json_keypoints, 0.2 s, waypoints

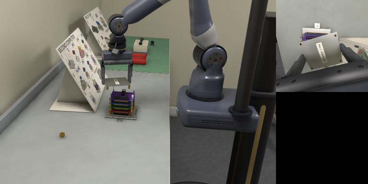R 429 107 146, 0 1 -100, 94 34 0, 95. Base. Camera 263 1322 605, 6 -92 -38, -100 -8 4
{"arm": {"points": [429.0, 106.4, 265.8, 375.3, 87.6, 145.6, 483.2, 126.7, 146.0]}, "base": [0.0, 0.0, 0.000]}

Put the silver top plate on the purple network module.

{"arm": {"points": [407.3, 90.6, 260.5, 353.5, 88.3, 140.5, 461.1, 93.1, 140.5]}, "base": [0.0, 0.1, 0.000]}
